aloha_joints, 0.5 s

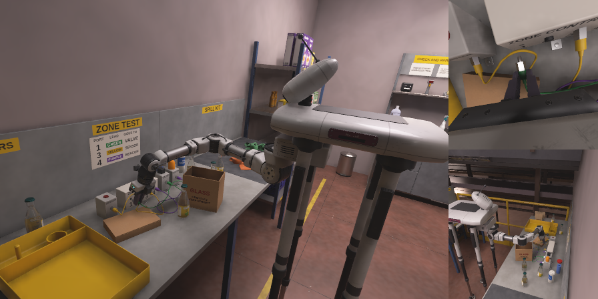R joints 15 96 -96 92 -101 77 -98, 785 289 923, 30 5 -95, -4 -100 -7, 14. Torso joints 659. Base. Camera -13 1025 1562, 43 -85 -32, -88 -48 9
[0.270, 1.670, -1.678, 1.603, -1.767, 1.340, -1.715, 0.13, 0.659, 0.000, 0.000, 0.000]

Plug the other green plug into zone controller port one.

[0.290, 1.664, -1.678, 1.590, -1.770, 1.320, -1.743, 0.00, 0.659, 0.000, 0.000, 0.000]
